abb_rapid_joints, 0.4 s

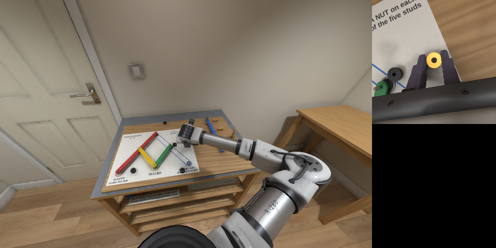R joints 73 94 -97 124 -123 68 71, 756 -107 840, 56 -11 -82, -20 -98 0, 24. Torso joints 569. Base. Camera 255 -14 1373, 78 -13 -62, -16 -99 0
MoveAbsJ [73.3,94.4,-96.7,123.9,-122.9,67.6,70.9], vmax, fine, tool0;
g_MoveTo 23.6;
Set_torso [569.4];
Set_base [0.0,0.0,0.0];

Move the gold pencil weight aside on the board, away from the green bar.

MoveAbsJ [73.1,94.2,-97.0,123.9,-123.4,67.6,71.1], vmax, fine, tool0;
g_MoveTo 18.0;
Set_base [0.0,0.1,0.0];
